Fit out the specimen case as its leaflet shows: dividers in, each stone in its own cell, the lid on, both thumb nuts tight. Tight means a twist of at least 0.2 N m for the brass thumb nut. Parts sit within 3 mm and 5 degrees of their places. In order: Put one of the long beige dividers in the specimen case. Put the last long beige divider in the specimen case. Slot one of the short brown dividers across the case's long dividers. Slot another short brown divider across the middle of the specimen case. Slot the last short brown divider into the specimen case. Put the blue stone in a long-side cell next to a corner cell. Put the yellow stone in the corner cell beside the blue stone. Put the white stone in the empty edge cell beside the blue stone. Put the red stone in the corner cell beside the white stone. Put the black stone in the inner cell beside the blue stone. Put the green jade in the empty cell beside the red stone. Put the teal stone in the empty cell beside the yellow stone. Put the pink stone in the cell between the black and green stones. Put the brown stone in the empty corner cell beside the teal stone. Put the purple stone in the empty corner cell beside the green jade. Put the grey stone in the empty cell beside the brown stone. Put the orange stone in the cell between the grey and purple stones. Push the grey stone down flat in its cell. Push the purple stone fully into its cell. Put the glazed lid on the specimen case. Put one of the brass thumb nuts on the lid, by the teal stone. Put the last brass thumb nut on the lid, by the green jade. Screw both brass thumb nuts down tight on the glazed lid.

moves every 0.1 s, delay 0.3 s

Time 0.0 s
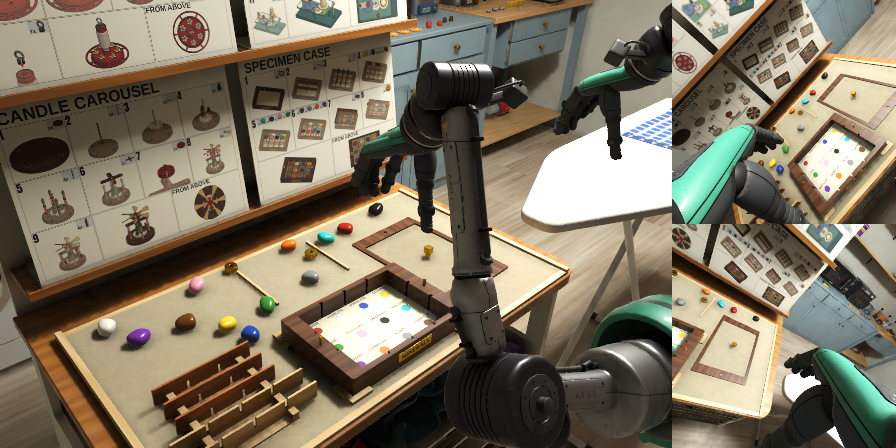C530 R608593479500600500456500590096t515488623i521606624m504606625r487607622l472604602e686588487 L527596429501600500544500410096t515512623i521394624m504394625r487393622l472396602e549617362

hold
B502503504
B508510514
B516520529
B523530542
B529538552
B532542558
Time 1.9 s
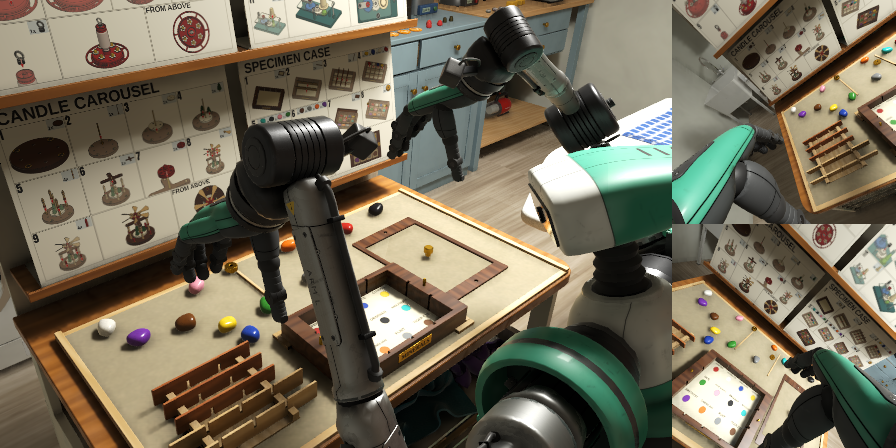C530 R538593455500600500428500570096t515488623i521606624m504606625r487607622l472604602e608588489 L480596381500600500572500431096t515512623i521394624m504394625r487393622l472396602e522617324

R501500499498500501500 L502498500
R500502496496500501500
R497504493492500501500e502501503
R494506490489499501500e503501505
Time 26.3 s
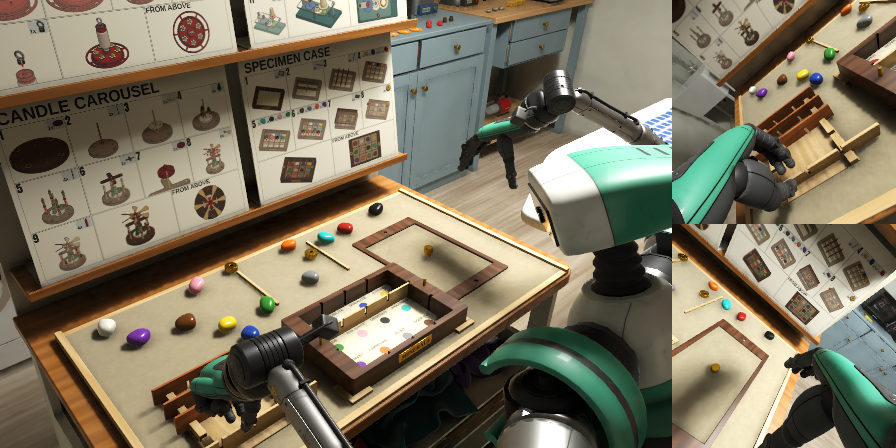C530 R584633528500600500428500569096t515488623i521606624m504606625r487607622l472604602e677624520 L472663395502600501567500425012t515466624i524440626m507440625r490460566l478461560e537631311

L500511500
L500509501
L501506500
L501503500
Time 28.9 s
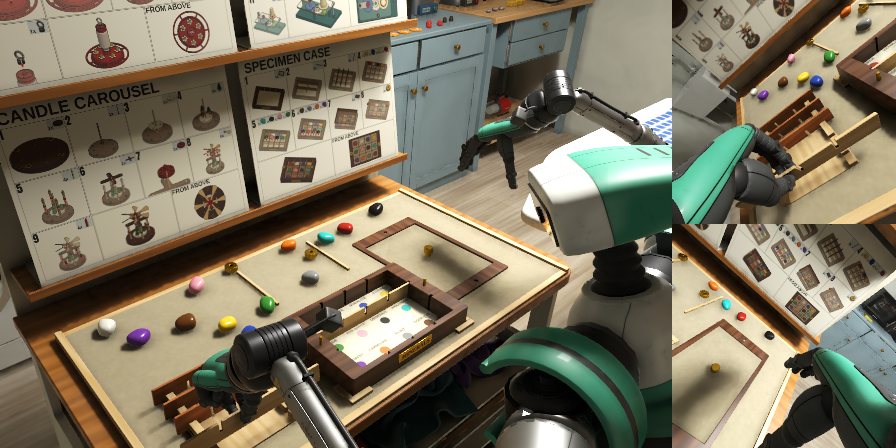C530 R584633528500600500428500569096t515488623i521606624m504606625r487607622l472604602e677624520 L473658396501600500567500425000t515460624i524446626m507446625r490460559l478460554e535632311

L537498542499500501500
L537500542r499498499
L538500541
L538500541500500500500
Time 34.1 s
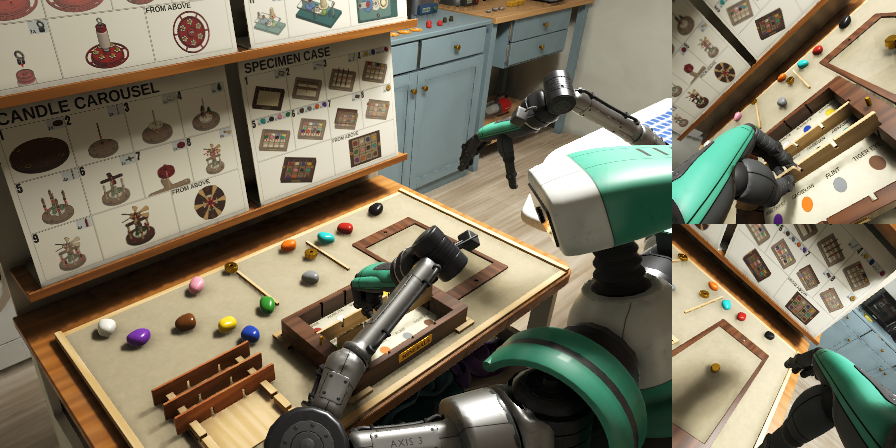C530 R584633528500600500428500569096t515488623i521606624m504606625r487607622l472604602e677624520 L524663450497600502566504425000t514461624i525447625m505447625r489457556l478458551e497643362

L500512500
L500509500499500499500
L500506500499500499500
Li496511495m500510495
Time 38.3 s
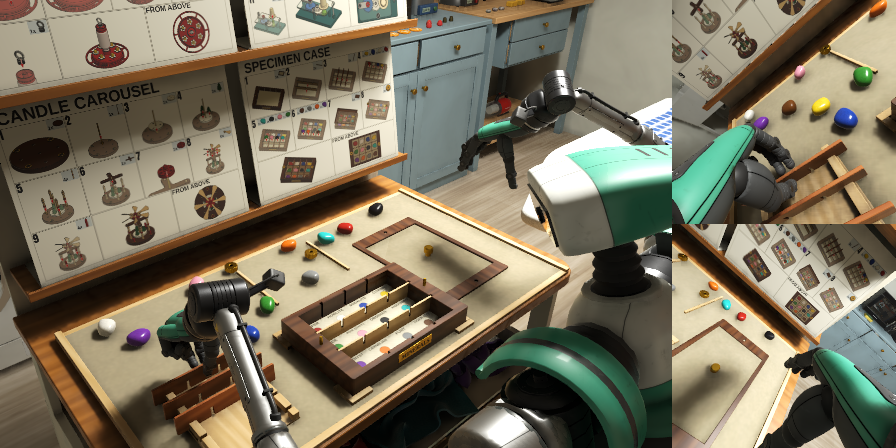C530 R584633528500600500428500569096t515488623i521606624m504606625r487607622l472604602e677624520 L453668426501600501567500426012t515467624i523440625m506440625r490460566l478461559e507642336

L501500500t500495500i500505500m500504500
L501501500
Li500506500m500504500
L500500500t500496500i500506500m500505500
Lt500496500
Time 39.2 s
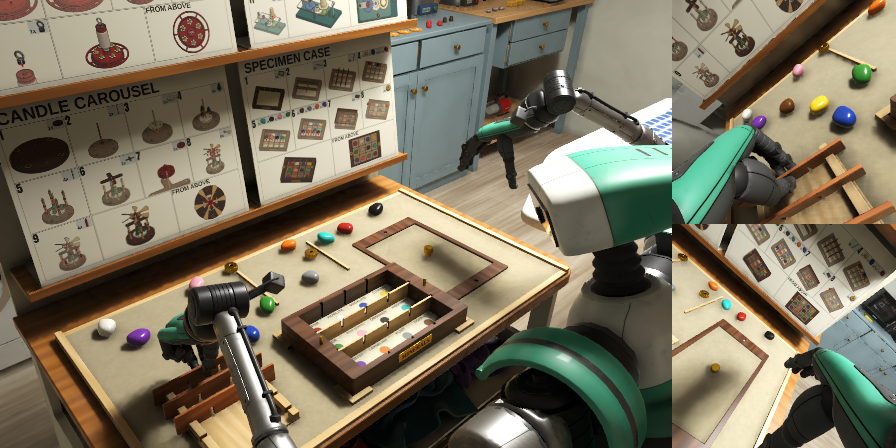C530 R584633528500600500428500569096t515488623i521606624m504606625r487607622l472604602e677624520 L453669426501600501567500426001t515463625i524447626m506446626r490460566l478461559e507642336

L500497500i498508497r500500497l501500497
L500495500t501486495m499506497r500500497
L500492499i498509496l501500498
L501483499r500500497l500500498
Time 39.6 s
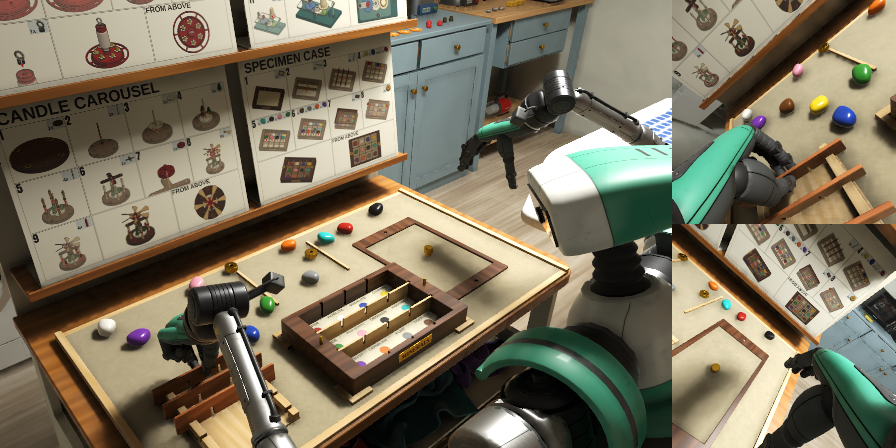C530 R584633528500600500428500569096t515488623i521606624m504606625r487607622l472604602e677624520 L453669426501600501567500426000t515461624i524447626m507446625r490460563l479461557e507642336

L502474500500501500500
L509465504500508501500r500499497l500500498
L518461510500516501500
L533470517500522501500r500499498l500499498e495495508
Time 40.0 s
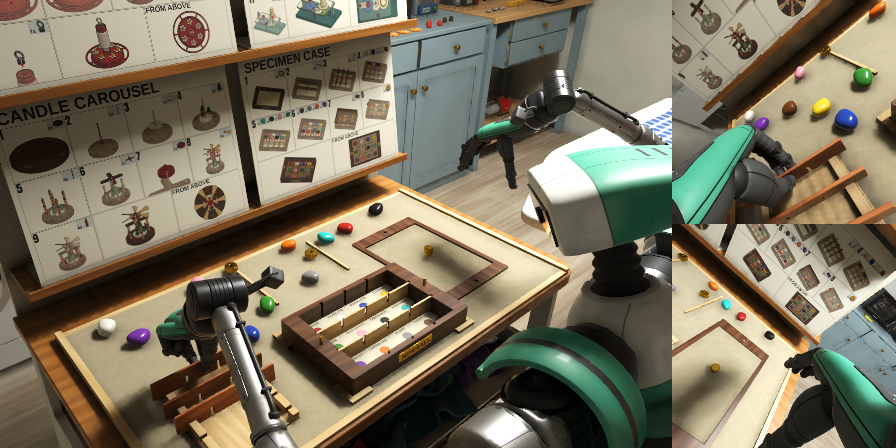C530 R583633528500600500428500569096t515488623i521606624m504606625r487607622l472604602e677624520 L453664426501600501567500425000t515461624i524447626m506446625r490460560l479460555e506642337

L545484523500526501500
L551494526500527501500r500499498l500499498
L552499527500527501500
L552500528500527501500
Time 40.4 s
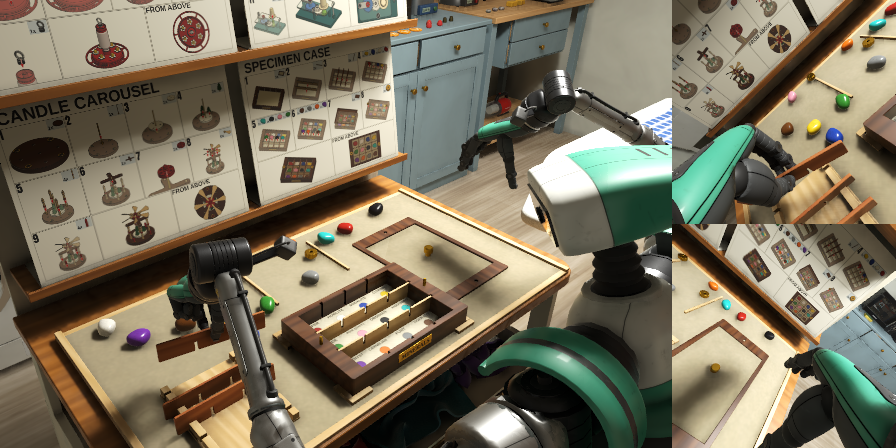C530 R583632528500600500428500569096t515488623i521606624m504606625r487607622l472604602e677624520 L462651431500600501547501412000t515461624i524447626m506446625r490459558l479460553e504640341

L552501528500528501500r499498499l500499499
L552501528500528501500
L552500527500527501500e489502526
L552500527500527501500e489502529
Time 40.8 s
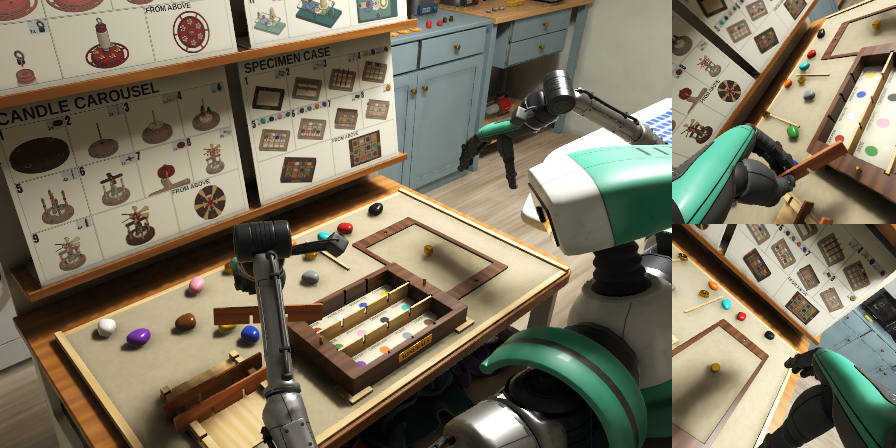C530 R584633528500600500428500569096t515488623i521606624m504606625r487607622l472604602e677624520 L481650440498600501515502401000t515461624i524447626m506446625r490458556l478459551e503641344

L552500527500527501500e489503534
L552500528500527500500e490504538
L551501527500526500500
L549503526500526501500
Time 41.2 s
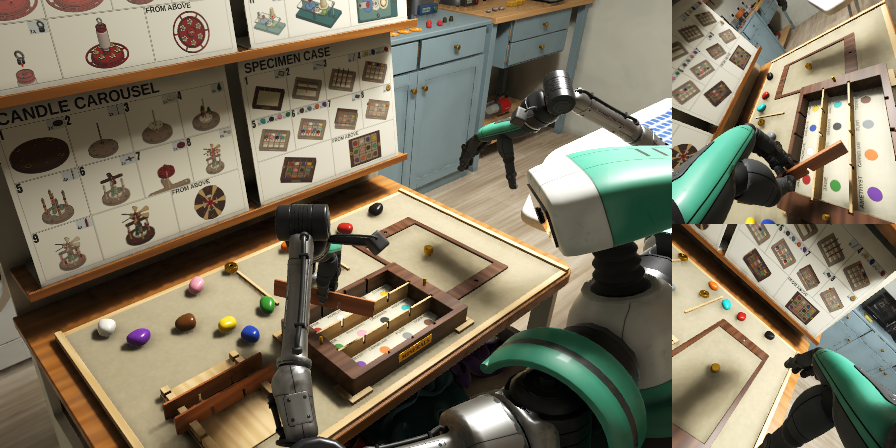C530 R583633528500600500428500569096t515488623i521606624m504606625r487607622l472604602e676624520 L506650453497600502471501404000t515461624i524447626m506446625r490457556l478458550e497643359

L545508524500524501500
L532512517501519500500
L518515509501513500500
L507510503501507500500
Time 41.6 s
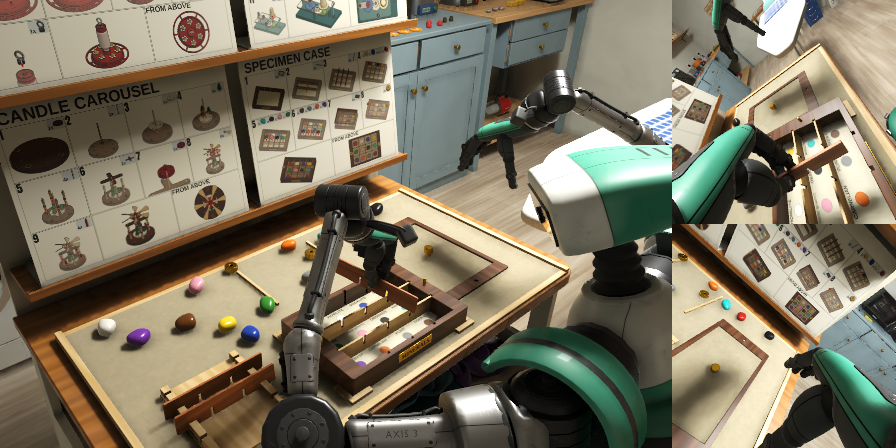C530 R584633528500600500428500569096t515488623i521606624m504606625r487607622l472604602e677624520 L527651463496600503437500422000t515461624i524447626m506446625r490457556l478458550e495645377

L502504501
hold
hold
L500501500501498498500
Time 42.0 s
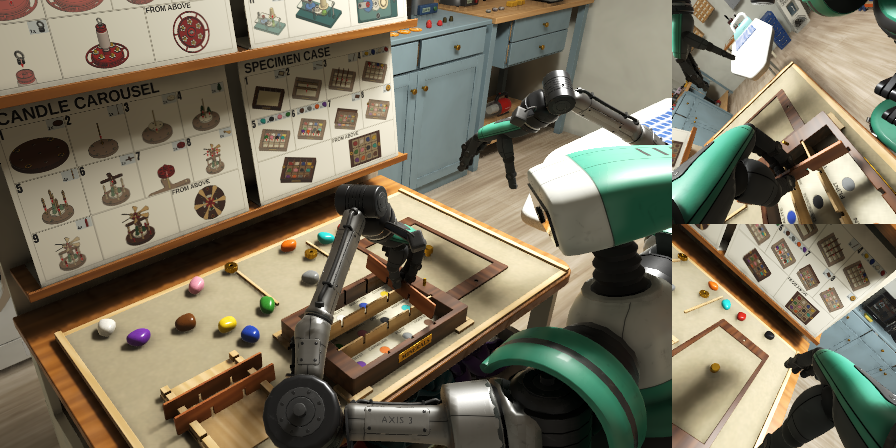C530 R583633528500600500428500569096t515488623i521606624m504606625r487607622l472604602e677624520 L534656467497600505425501433000t515461624i524447626m506446625r490457556l478458550e496647381

L500502500502497496500
L500502500502497496500
L500502500502497496500
L500503500
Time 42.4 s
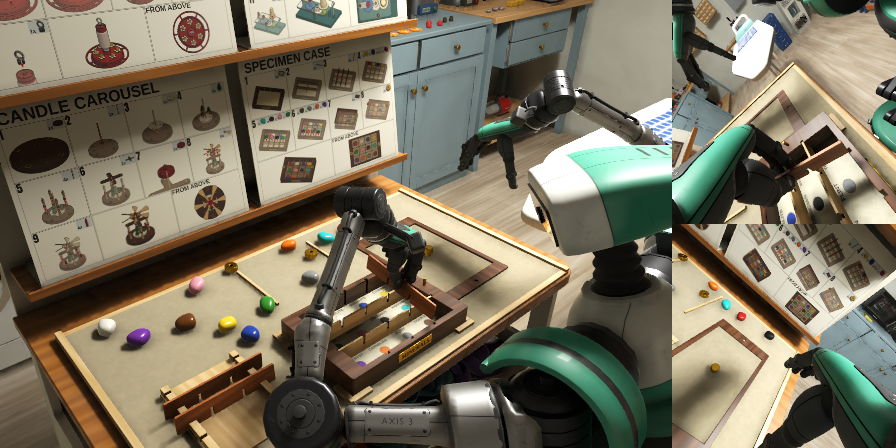C530 R584633528500600500428500569096t515488623i521606624m504606625r487607622l472604602e677624520 L534656467499600506427504432000t515461624i524447626m506446625r490457556l478458550e496648379

L501504500501499499500
L500504500
L500504499t503486495
L499503498
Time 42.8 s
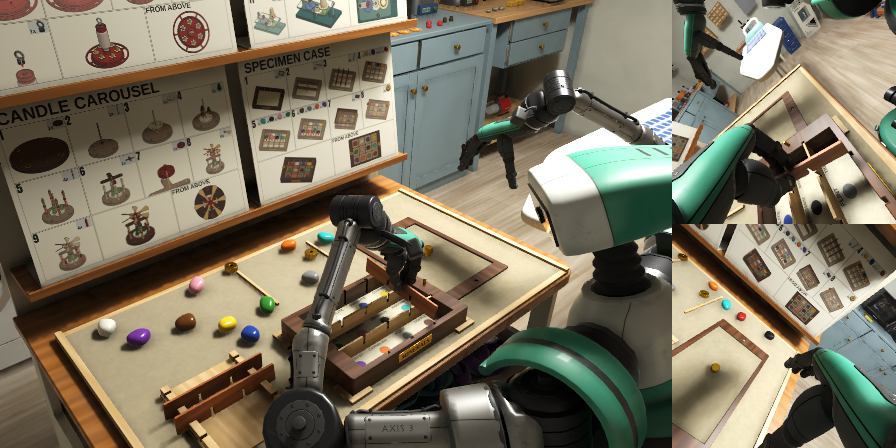C530 R584633528500600500428500569096t515488623i521606624m504606625r487607622l472604602e677624520 L534658467503600508429508430000t515461624i524447626m506446625r490457556l478458550e496650377

L499503498
L499502498501501501500
L499502498
hold
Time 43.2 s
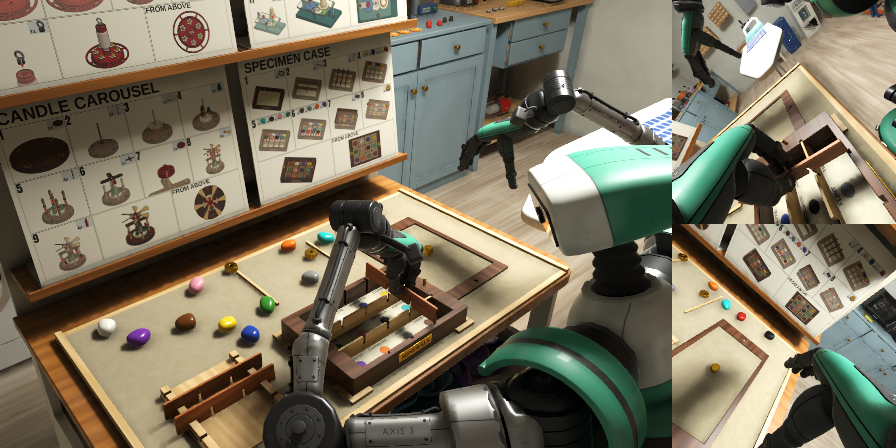C530 R584633528500600500428500569096t515488623i521606624m504606625r487607622l472604602e677624520 L534659467503600508429508430000t515461624i524447626m506446625r490457556l478458550e496651376

hold
L500499499
hold
hold
L502501499500499500500
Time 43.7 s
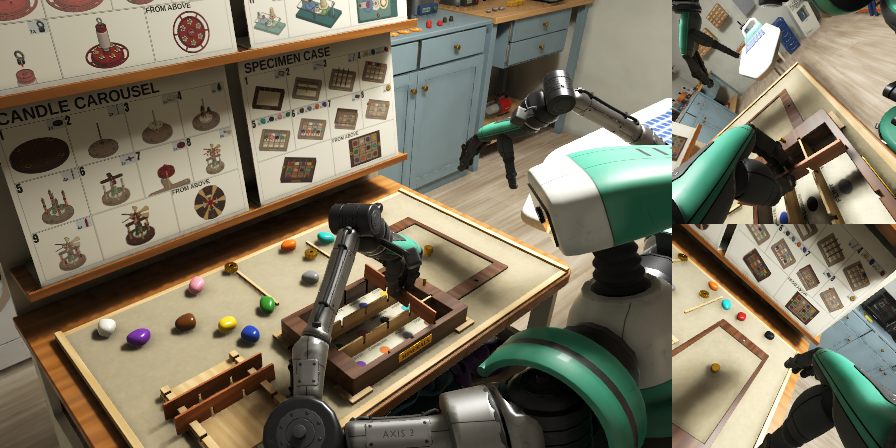C530 R584633528500600500428500569096t515488623i521606624m504606625r487607622l472604602e677624520 L534660466502600509429508430000t515461624i524447626m506446625r490457556l478458550e496651375

L503502499499498499500e500497497
L502503499498499498500
L501503500497500498500
L501504500497501498500
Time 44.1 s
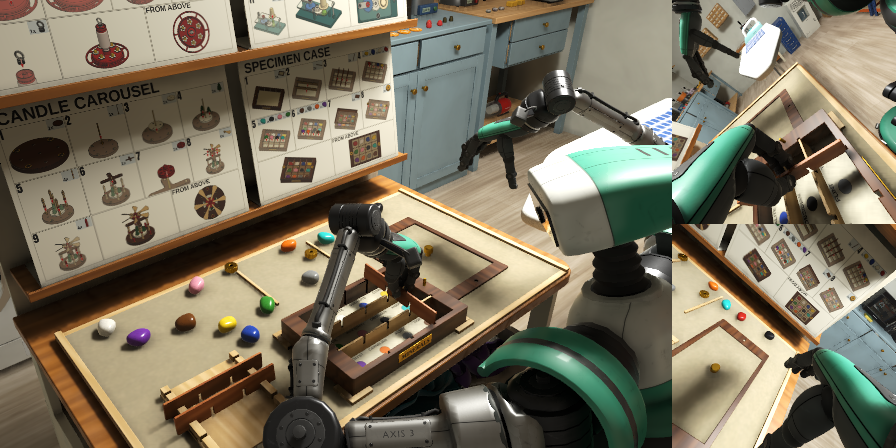C530 R584633528500600500428500569096t515488623i521606624m504606625r487607622l472604602e677624520 L534660466502600509429508430000t515461624i524447626m506446625r490457556l478458550e496651375

L502503500498501498500
L502502500499502498500
L502502501499502498500
hold
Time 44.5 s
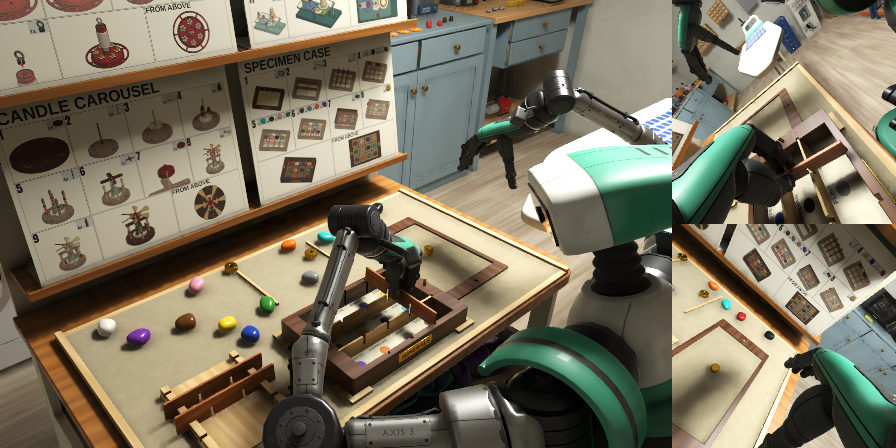C530 R583633528500600500428500569096t515488623i521606624m504606625r487607622l472604602e677624520 L534661466505600506430507429000t515461624i524448626m506446625r490457556l478458550e496651376

L502501500499501500500
hold
hold
L500501499500499500500t503484494i497510496m500508496
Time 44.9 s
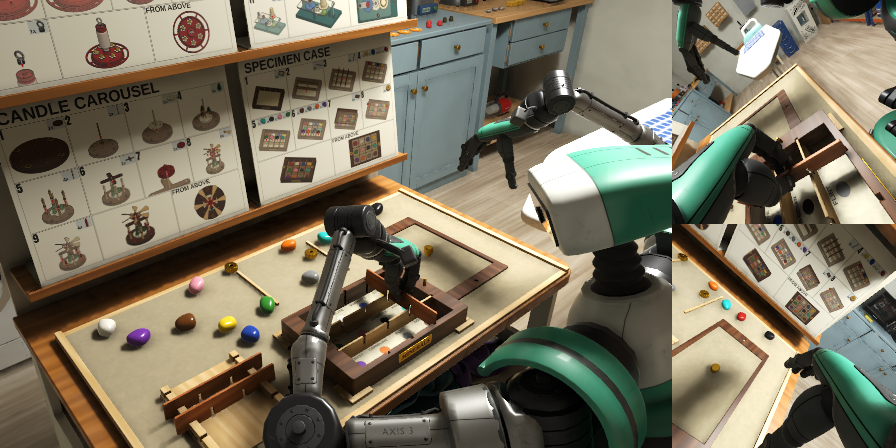C530 R583633528500600500428500569096t515488623i521606624m504606625r487607622l472604602e677624520 L534662467507600505429508430000t515461624i524448626m506446625r490457556l478458550e496651376

L499503499500498499500t504479491i496512495m500510495
L499507500t504478491i496513495
L500510500499499500500
L500512500
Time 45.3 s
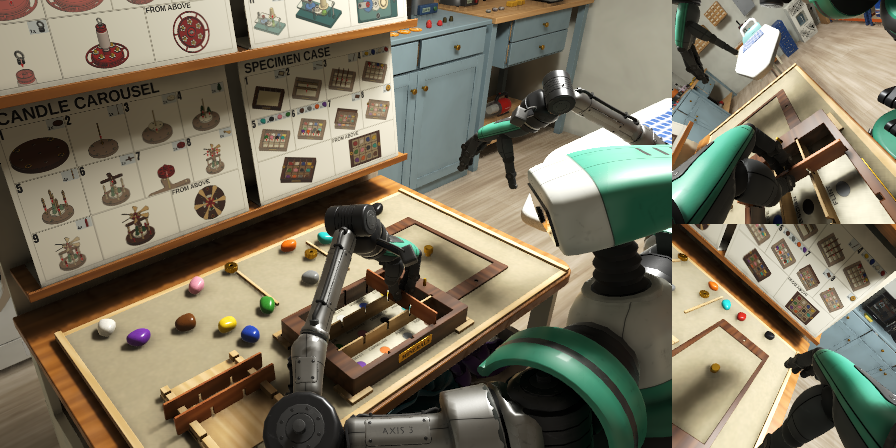C530 R583633528500600500428500569096t515488623i521606624m504606625r487607622l472604602e677624520 L534662467506600504429507430000t515461624i524448626m506446625r490457556l478458550e496651376

L500512500500500500500
L500509500i498512495
L501506499
hold
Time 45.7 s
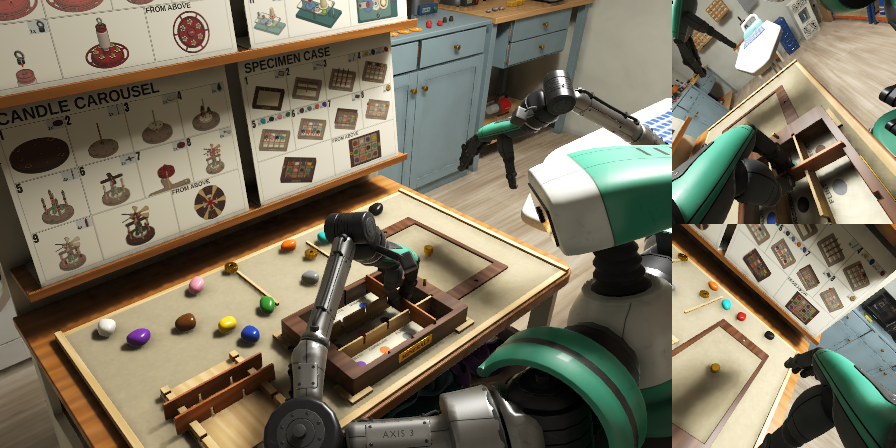C530 R584633528500600500428500569096t515488623i521606624m504606625r487607622l472604602e677624520 L534666467507600503430507429000t515461624i523448626m507446625r490457556l478458550e496653375

hold
L500502500
hold
Lt503483494i497509496m498507496
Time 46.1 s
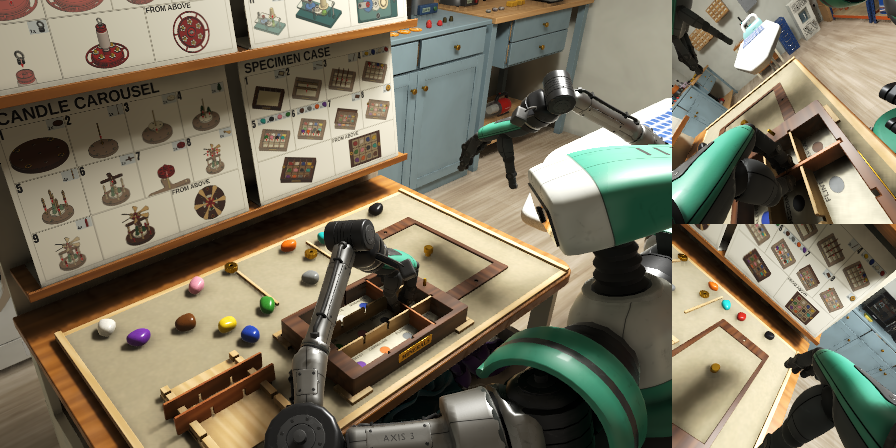C530 R584632528500600500428500569096t515488623i521606624m504606625r487607622l472604602e677624520 L534668467507600504430507429000t515461624i524448626m507446625r490457556l478458550e497654374

L500501500t501494498i499503499m499503499
Lt500501500i500499500m500499500
L500500500t500501500m501499500
Lt500502500i500498500m501498500
L501498500t500502500i500498500m500498500
L501494500t500504500i500493500m500495500r500501501l500501501
L500485499500499500500t500504500r500501502l501503503
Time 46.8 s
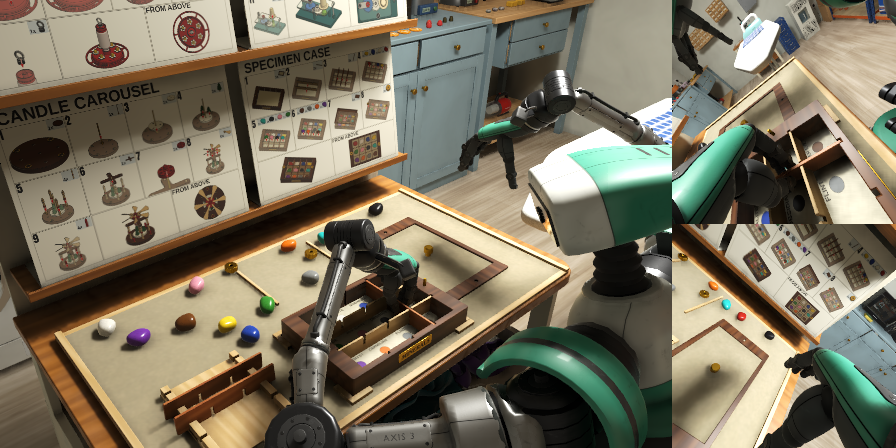C530 R584633528500600500428500569096t515488623i521606624m504606625r487607622l472604602e677624520 L534669467507600504430507429002t515463624i524446626m507445625r490457556l478458550e497654375

L498477498500497500500t500502500m499497500r500502506l500501504
L488470492499490500500i500499499r500501504l501501503
L476468484499482500500r500501506l501500506
L464477475499477500500r500501505l501501504e502483463
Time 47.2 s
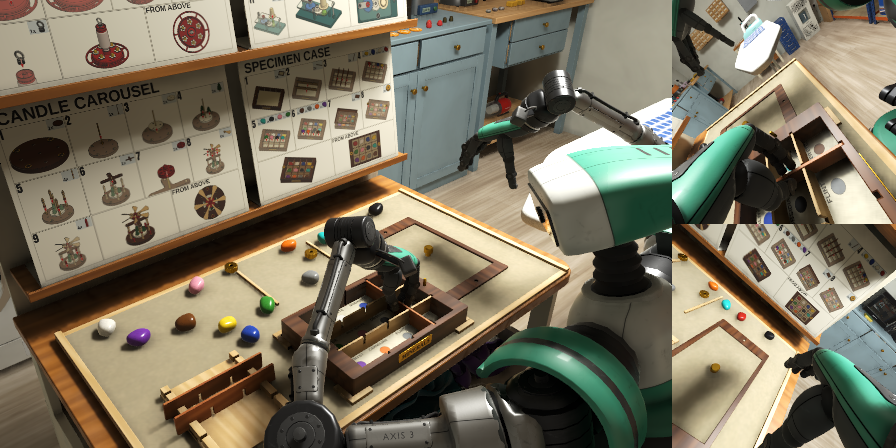C530 R584633528500600500428500569096t515488623i521606624m504606625r487607622l472604602e677624520 L534665466507600504430507428012t515467624i524440626m507440625r490458557l478460552e496652376

L457489470499475500500l500500504
L454497468498475500500r500500502l500500502
L453498468498475500500r500500501
L453499469498475500500
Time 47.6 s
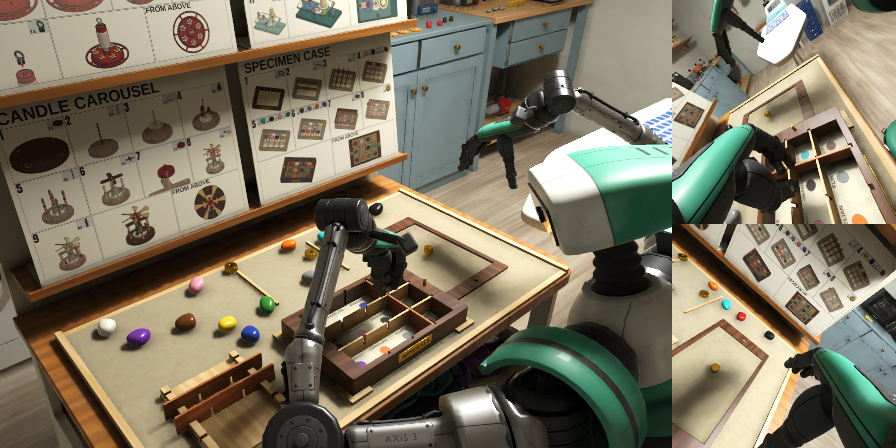C530 R584633528500600500428500569096t515488623i521606624m504606625r487607622l472604602e677624520 L525654461506600504447506415012t515467624i524440625m506440625r490459564l479461558e496647368

L453500469498475501500
L453500468498475501500
L453500468498475501500
L453499468499475500500
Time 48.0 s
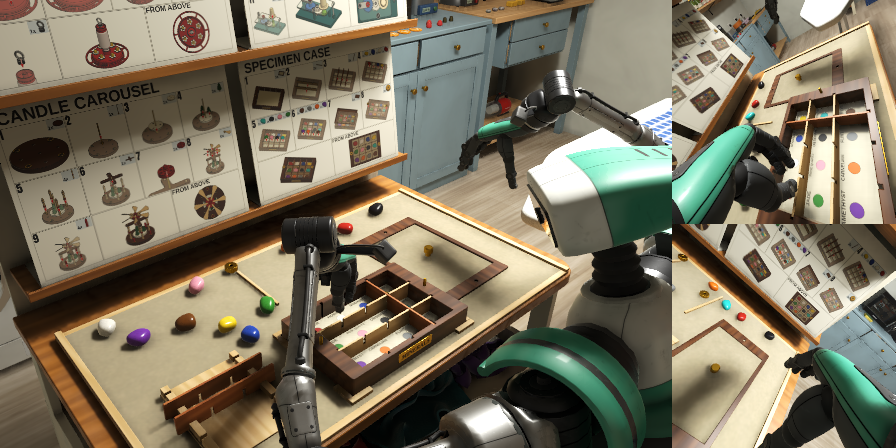C530 R584632528500600500428500569096t515488623i521606624m504606625r487607622l472604602e676624520 L502654447505600503485504401012t515467624i524440625m506440625r490460566l478461560e502643346

L453499469499475500500
L453500468498475501500
L454502469498475501500
L457508471498476501500
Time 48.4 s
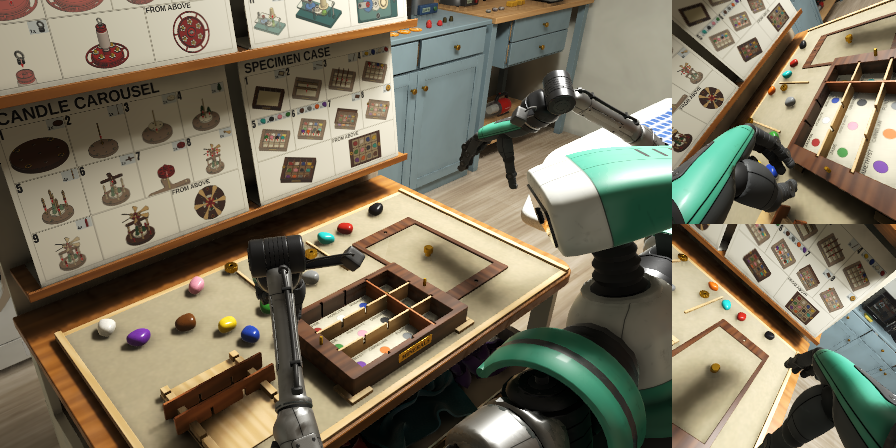C530 R584633528500600500428500569096t515488623i521606624m504606625r487607622l472604602e676624520 L485654436503600503517502401012t515467624i524440625m506440625r490460566l478461560e506641337

L462515475498478501500
L475520484498482501500
L488520493499488501500
L497513498500494500500
